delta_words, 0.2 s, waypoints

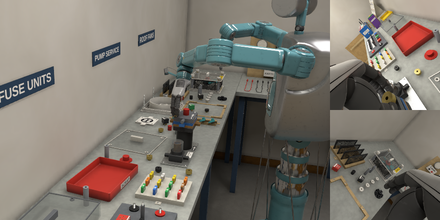R 316 428 2087, 0 100 0, 1 0 100, 96, tips 15 -12 123, 24 105 124, 6 106 125. L 68 519 1530, 0 100 1, 18 0 98, 16, tips 15 -31 124, 24 -62 125, 6 -63 125. Base. Camera 699, 1 32 95, 100 -4 0

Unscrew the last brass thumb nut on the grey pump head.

R left 1i500500500 L ccw 13 open 4t500501500i500498500m500498500 B500499500
